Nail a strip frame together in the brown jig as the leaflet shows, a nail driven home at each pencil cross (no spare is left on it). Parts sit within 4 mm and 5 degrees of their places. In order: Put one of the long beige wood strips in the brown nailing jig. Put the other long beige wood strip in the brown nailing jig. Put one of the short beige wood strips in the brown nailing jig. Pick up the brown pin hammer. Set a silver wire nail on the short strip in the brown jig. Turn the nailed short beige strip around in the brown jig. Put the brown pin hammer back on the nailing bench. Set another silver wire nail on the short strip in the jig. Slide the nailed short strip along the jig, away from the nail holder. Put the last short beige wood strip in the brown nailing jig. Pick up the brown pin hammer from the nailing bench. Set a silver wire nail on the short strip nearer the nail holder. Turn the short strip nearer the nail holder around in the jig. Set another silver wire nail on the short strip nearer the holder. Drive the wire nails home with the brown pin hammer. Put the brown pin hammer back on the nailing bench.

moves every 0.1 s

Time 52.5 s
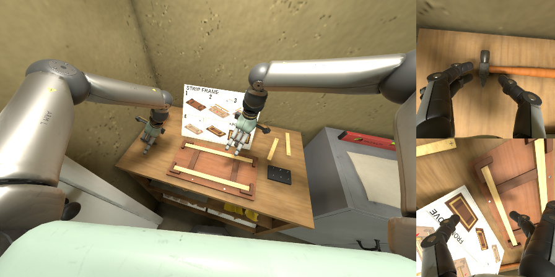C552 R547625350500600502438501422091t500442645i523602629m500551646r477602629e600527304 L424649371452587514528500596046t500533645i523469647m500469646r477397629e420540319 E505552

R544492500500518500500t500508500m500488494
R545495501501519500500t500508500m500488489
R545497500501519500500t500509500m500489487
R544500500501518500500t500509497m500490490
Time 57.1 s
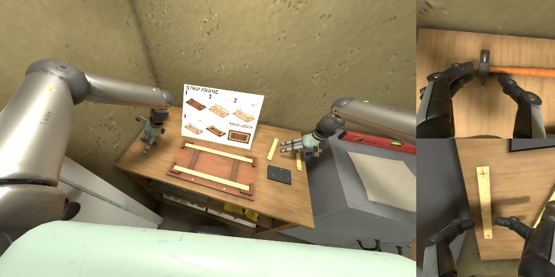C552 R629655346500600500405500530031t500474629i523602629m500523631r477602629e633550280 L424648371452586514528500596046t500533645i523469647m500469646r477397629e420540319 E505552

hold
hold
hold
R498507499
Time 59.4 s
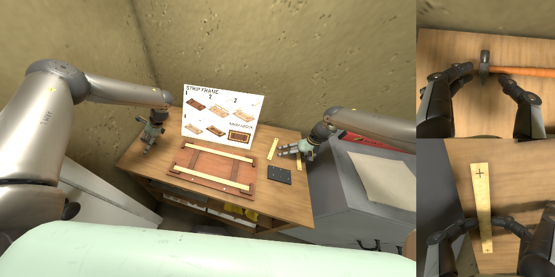C552 R628665347500600500405500530018t500479629i523602630m500515631r477602630e631554282 L424649371452586514528500596046t500533645i523469647m500469646r477397629e420540319 E505552

Ri500494505r500492506
Rt500509496i500494505m500487494r500493506
Ri500494505r500494505
Ri500494505r500494505
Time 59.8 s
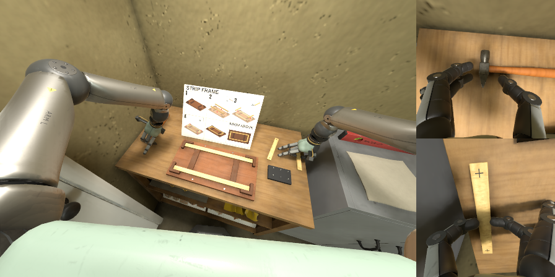C552 R628664347499600500405499530016t500480628i523597634m500515630r477597634e631554282 L424649371452587514528500596046t500533645i523469647m500469646r477397629e420540319 E505552

Ri500494505m500486493r500493505
R500499499i500493505r500492506
R500490498i500493505
R499479498
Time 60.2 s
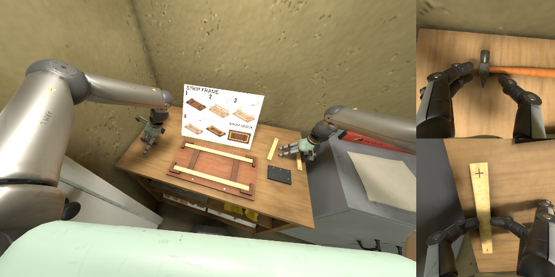C552 R628663347499600500405499530016t500481628i523592638m500515630r477592638e632553282 L424649371452587514528500596046t500533645i523469647m500469646r477397629e420540319 E505552

R486472496i500495503
R472470492500500500500
R460473488499501501500i500496502
R452478486i500496502m500486492e499489502
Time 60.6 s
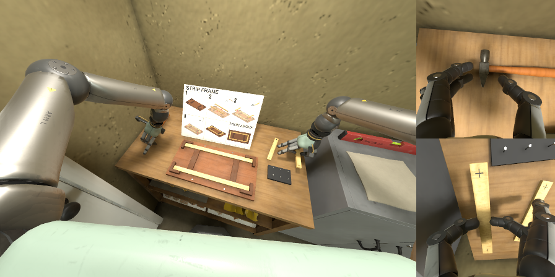C552 R618651344499600500405499531016t500481629i523587641m500514630r477589640e634548279 L424648371452586514528500596046t500533645i523469647m500469646r477397629e420540319 E505552

R448484484498501501500i500495503
R448488483
R447491482i500496502
R447493482
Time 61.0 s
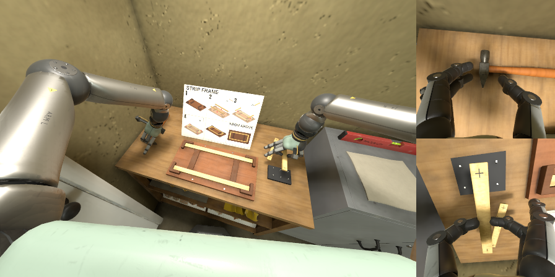C552 R596646337499600498405499532016t500481629i523582644m500514630r477589640e633546280 L424649371452586514528500596046t500533645i523469647m500469646r477397629e420540319 E505552

R448495481e488500515
R447497480e485499518
R447500480i500498500e483503520
R448504480501499500500e479505522
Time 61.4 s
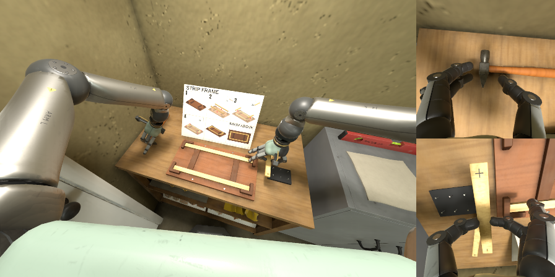C552 R573645329499600498405499532016t500481629i523580644m500514630r477589640e627546287 L424648371452587514528500596046t500533645i523469647m500469646r477397629e420540319 E505552

R452509479501498500500
R456513479501497500500
R468516483
R482516488
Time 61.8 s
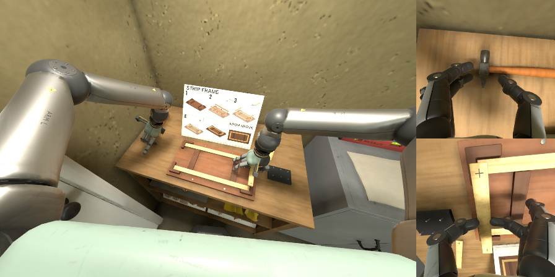C552 R556651321500600500404500529016t500481629i523578644m500514630r477589640e618550296 L424649371452587514528500596046t500533645i523469647m500469646r477397629e421540319 E505552

R494510493500500500500
R499503497
hold
R500499499
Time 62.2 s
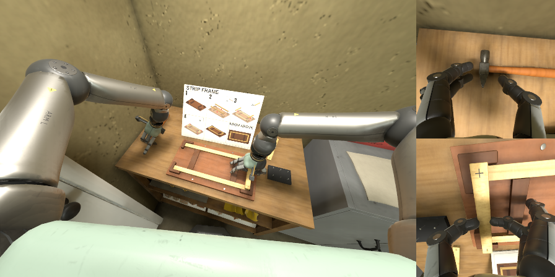C552 R554653319500600500404500529016t500481629i523578644m500514630r477589640e616552297 L424649371452587514528500596046t500533645i523469647m500469646r477397629e420540319 E505552

hold
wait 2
R501500500
hold
hold
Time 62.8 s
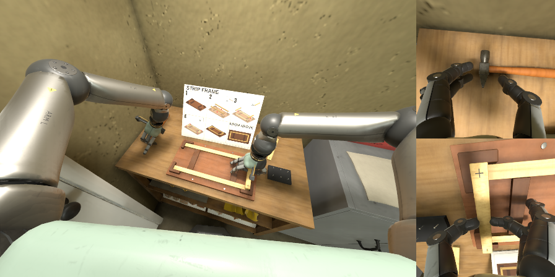C552 R554654320500600500404500529016t500481629i523578644m500514630r477589640e617552296 L424649371452587514528500596046t500533645i523469647m500469646r477397629e420540319 E505552

hold
Ri500509495r500503498
hold
Ri500509495
Ri500509495r500503498
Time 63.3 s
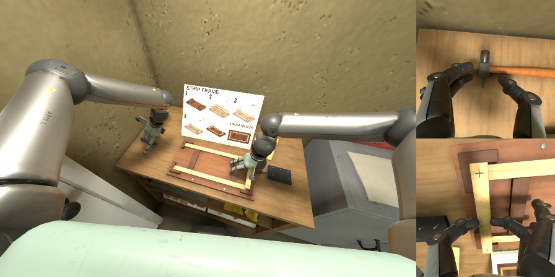C552 R554654320500600500404500529016t500481629i523587640m500514630r477591638e617552296 L424649371452587514528500596046t500533645i523469647m500469646r477397629e420540319 E505552

Ri500509495r500503498
Ri500508494r500503498
Ri500508494r500503498
Ri500508494r500503498
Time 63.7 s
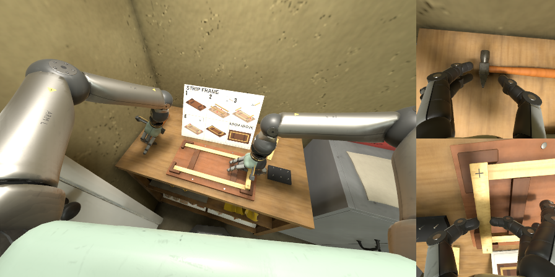C552 R554654320500600500404500529016t500481629i523597633m500514630r477594636e617552296 L424649371452587514528500596046t500533645i523469647m500469646r477397629e420540319 E505552

hold
hold
R501502498501500500500
R502504497
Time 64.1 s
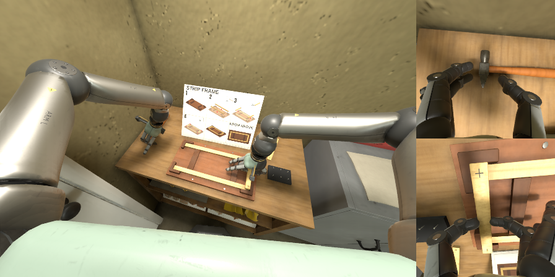C552 R554654319500600500404500529016t500481629i523602630m500514630r477596635e617553296 L424649371452587514528500596046t500533645i523469647m500469646r477397629e420540319 E505552

R502506498
R500506499
R500507499
R500506499
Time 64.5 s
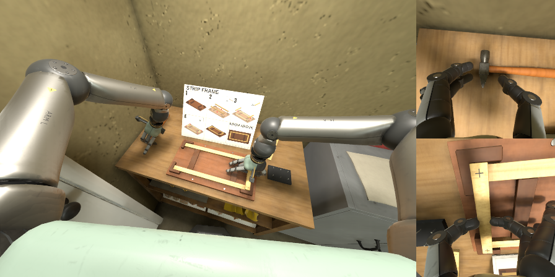C552 R555657319500600500404499529016t500481628i523602630m500515630r477596635e617554296 L424649371452587514528500596046t500533645i523469647m500469646r477397629e420540319 E505552

R500504499
hold
hold
Rt500506497i500501499m500489494r500502498
Rt500502499m500496498r500501499
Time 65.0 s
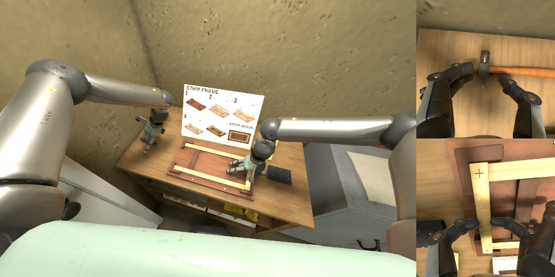C552 R555658319500600500404500529016t500481628i523602629m500515630r477596634e617555296 L424649371452587514528500596046t500533645i523469647m500469646r477397629e420540319 E505552

Rt500499500i500499500m500500501r500500501
Ri500499500m500501500
Rt500499500r500499501
Rt500499500i500501500m500501500
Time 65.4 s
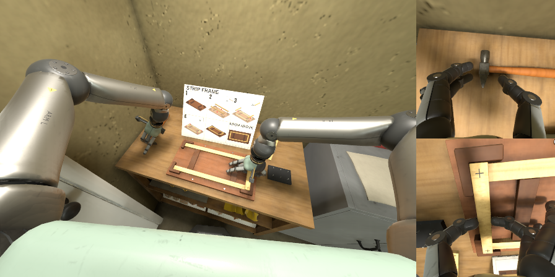C552 R555658319500600500404500529019t500479628i523601630m500516631r477596635e617555296 L424649371452587514528500596046t500533645i523469647m500469646r477397629e420540319 E505552

Rt500497500m500503499
Rt500493501m500509500r500502498
Rt500489501m500512500r500504496
Rt500490502
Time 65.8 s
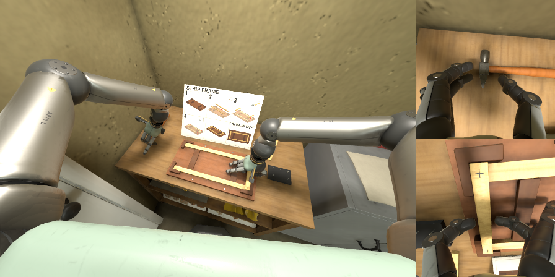C552 R555658319500600500404500529035t500472629i523602630m500525631r477596635e617555296 L424649371452587514528500596046t500533645i523469647m500469646r477397629e420540319 E505552

Rt500495501r500507494
Ri500500499r500506495
Rr500506495
Rt500501500i500501499
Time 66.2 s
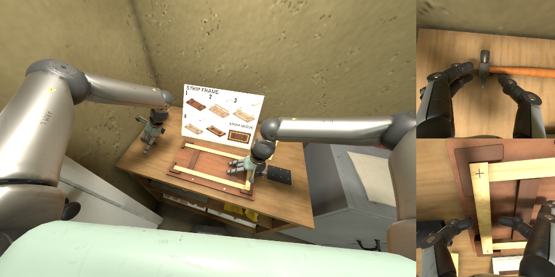C552 R555658319500600500404500529042t500469630i523599632m500529631r477601631e617555296 L424649371452587514528500596046t500533645i523469647m500469646r477397629e420540319 E505552

Ri500504496
Ri500504496
Rr500501499
R500498499i500504497
R500491499
R500483499i500503497
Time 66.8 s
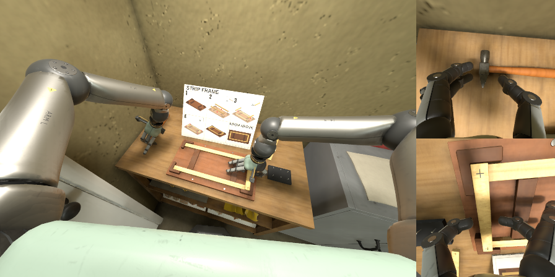C552 R555656319500600501404500529041t500470630i523603629m500529631r477601630e617554296 L424649371452587514528500596046t500533645i523469647m500469646r477397629e420540319 E505552

R500476499i500501499e500483501
R500474499
R500477500e499481501 Le502503501
R500482500e496479502
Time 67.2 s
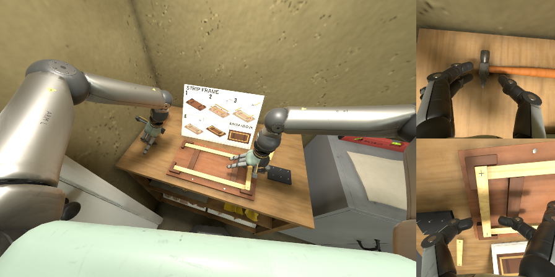C552 R555646319500600501404499529041t500470630i523603629m500529631r477601630e618547296 L424649371452587514528500596046t500533645i523469647m500469646r477397629e420540319 E505552

R500490499
R500496499
hold
hold
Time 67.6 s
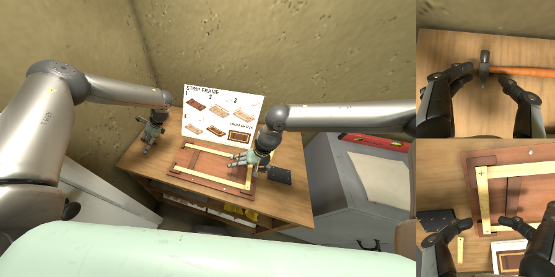C552 R555645319500600500404500529041t500470630i523603629m500529631r477601630e617543296 L424649371452587514528500596046t500533645i523469647m500469646r477397629e420540319 E505552

L500509498
L500518497
L500522497e502523502
L500519498e501521502
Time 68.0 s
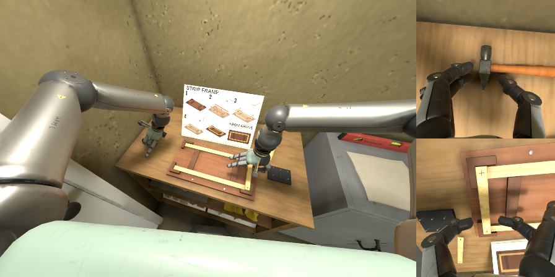C552 R555645319500600500404500529041t500470630i523603629m500529631r477601630e617544296 L424657370452587514528500596046t500533645i523469647m500469646r477397629e421546320 E505552

L499516497e503516501
L499511499500501500500
L498507499
L496505500
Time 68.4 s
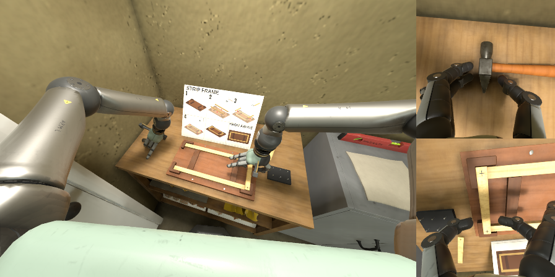C552 R555645319500600501404499529041t500470630i523603629m500529631r477601630e617544296 L424660371452586515529499596045t500532644i523469647m500469646r477397629e421550320 E505552

hold
L496504499
hold
Lt500503501
Lt500500501i500502500m500501500
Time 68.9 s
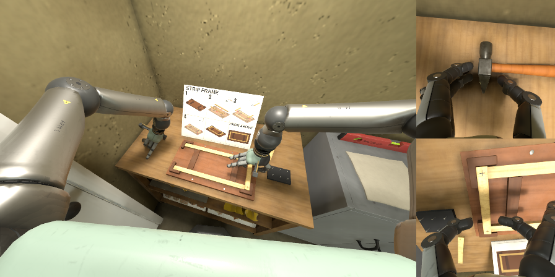C552 R554645320500600500404499529041t500470630i523603629m500529631r477601630e617544296 L423660371452587515529499596045t500531644i523469647m500469646r477397629e420550320 E505552

R499499499 Lt500497501i500505500m500505500
hold
Lt500496501i500505500
Lt500496500i500505500m500504500
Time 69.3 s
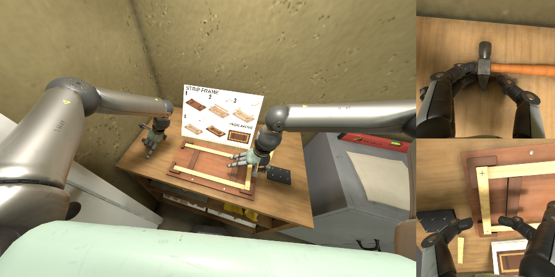C552 R554645319500600501404499529041t500470630i523603629m500529631r477601630e617544296 L424660372452587516529499596038t500529645i523474646m500473646r477397629e420550320 E505552

Lt500496500i500505500m500504500
Lt500496500i500505500m500504500
Li500499500m500504500
Li500499500m500504500
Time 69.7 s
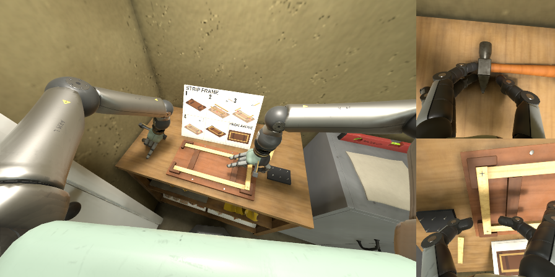C552 R554645319500600501404499529041t500470630i523603629m500529631r477601630e617544296 L424660372452587516529499596033t500528645i523477647m500478646r477397629e420550320 E505552

Lt500496500i500499500m500504500
Lt500496500m500504500
Lm500499500
Lt500496499i500504499m500503499
Lt500488497i500510497m500509497r500503503
Lt500480493i500516495m500516495r500506505
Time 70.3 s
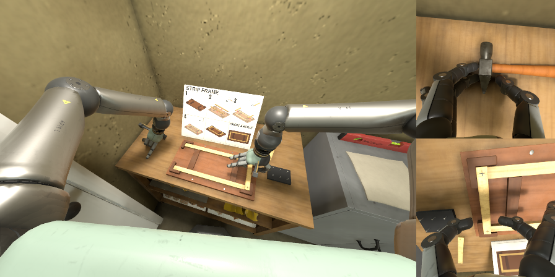C552 R554645319500600500404499529041t500470630i523603629m500529631r477601630e617544296 L423660372452586516529499596025t500525644i523481645m500483645r477398630e420550320 E505552

Lt500478492i500516494m500516494r500506505
Lt500481494i500513496m500513496r500506505
Lr500506505
Lr500506505
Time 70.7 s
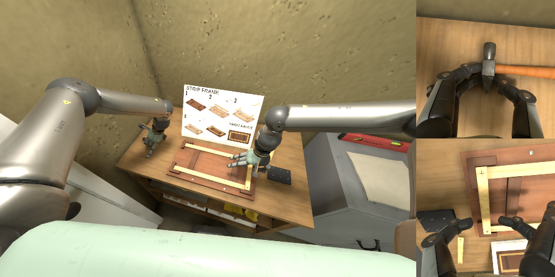C552 R555645319500600500404499529041t500470630i523603629m500529631r477601630e617544296 L423661371452586515528499596014t500519643i523486644m500488645r477405636e420550320 E505552

Lt500483494i500512496m500513495r500507505
Li500513496
Lt500482493i500513495
hold
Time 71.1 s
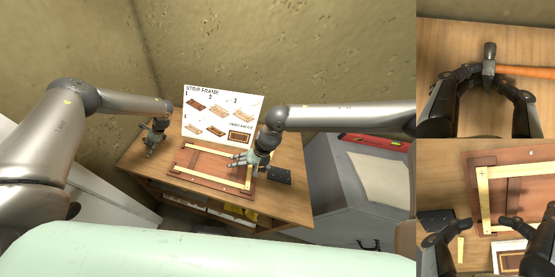C552 R555645319500600501404499529041t500470630i523603629m500529631r477601630e617544296 L423661371452587515528500596014t500519643i523486645m500488645r477407638e420550320 E505552

L498502497
L498497497
L498489498
L499481499m500514494r500504503
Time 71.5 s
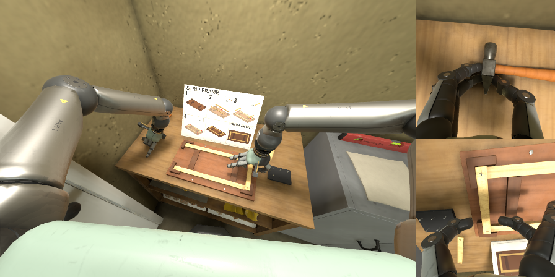C552 R555645319500600500404500529041t500470630i523603629m500529631r477601630e618544296 L423658371452587514528500596014t500518643i523486645m500488645r477410640e420549319 E505552

L500475499
L501469498
L501463499r500500499
L501466500
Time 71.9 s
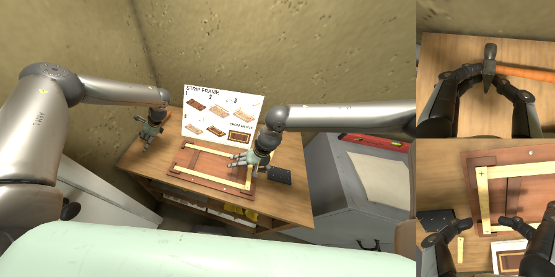C552 R555645319500600500404500529041t500470630i523603629m500529631r477601630e618543296 L423645371452587514529500596014t500519643i523487645m500488645r477413641e417541318 E505552

L500475500
L500486499r500505503
L500494499r500507504
hold
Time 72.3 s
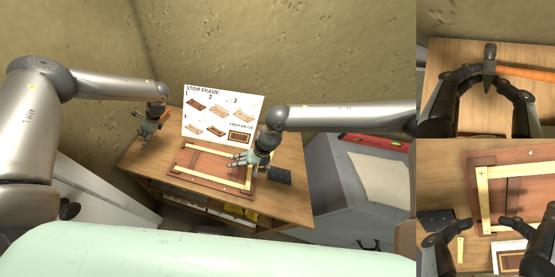C552 R555645319500600500404500529041t500470630i523603629m500529631r477601630e618544296 L423640371452587514529501596014t500519643i523487645m500488645r477417643e416537317 E505552

hold
Lm500515494r500504501
Lr500502500
Lr500502500
Lr500504501
Lr500505501
Lr500505502
